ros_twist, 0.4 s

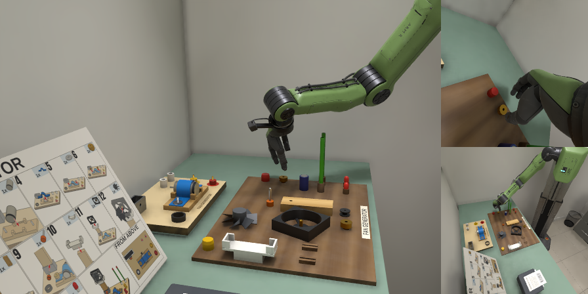R 331 -486 69, -23 6 -97, -40 -92 4, 41, tips 15 18 124, 24 74 126, 6 75 125, -10 40 66. Base. Camera 1016 413 428, -46 -85 -27, -87 49 -3

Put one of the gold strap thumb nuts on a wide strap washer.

twist: {linear: {x: -0.006, y: 0.004, z: -0.051}, angular: {x: 0.06, y: 0.01, z: -0.04}}
gripper: {position: 0.041}
thumb: {thumb_x: 0.000, thumb_y: 0.000, thumb_z: 0.000}
index: {index_x: 0.000, index_y: 0.000, index_z: 0.000}
middle: {middle_x: 0.000, middle_y: 0.000, middle_z: 0.000}
ring: {ring_x: 0.000, ring_y: 0.000, ring_z: 0.000}
cmd_vel: {linear: {x: 0.000, y: 0.000}, angular: {z: 0.000}}
